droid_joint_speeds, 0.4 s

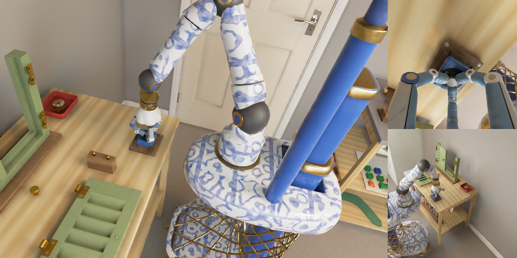R joints 49 32 49 133 -49 34 -142, 390 -42 42, 1 -2 -100, -100 0 -1, 15, tips 0 -17 131, 14 7 132, -13 8 132. Torso joints 496. Base. Camera 192 709 823, 3 -73 -68, -97 -17 14

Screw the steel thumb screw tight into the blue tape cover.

[-0.41, -0.19, -0.50, 0.00, 0.49, -0.20, 1.71, 1.00, 0.000, 0.003, -0.001, -0.003, -0.002, -0.003, 0.003, -0.003, -0.003, 0.000, 0.000, 0.000, 0.000]
